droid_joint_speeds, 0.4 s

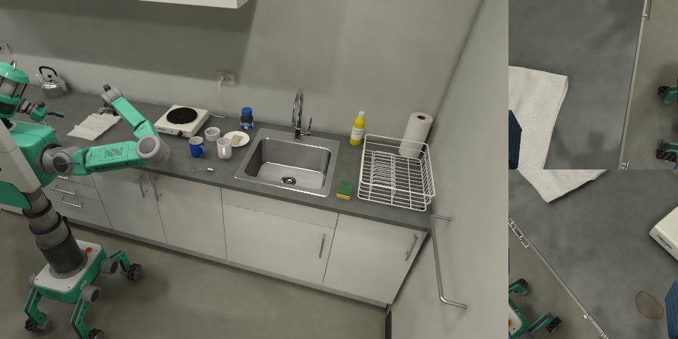R joints 157 79 54 138 104 55 27, 394 -284 1182, 57 50 -65, 60 -80 -8, 116. L joints 146 31 19 130 66 -11 36, 436 130 1021, 28 -68 -67, -95 -31 -8, 116. Torso joints 314. Base. Camera -831 -1273 1997, 75 19 -64, 24 -97 0

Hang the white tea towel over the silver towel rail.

[0.00, 0.09, -0.01, -0.01, 0.01, 0.04, -0.08, 0.00, -0.02, -0.02, 0.07, 0.00, 0.04, 0.06, 0.01, 0.00, 0.000, 0.000, 0.004, 0.000]
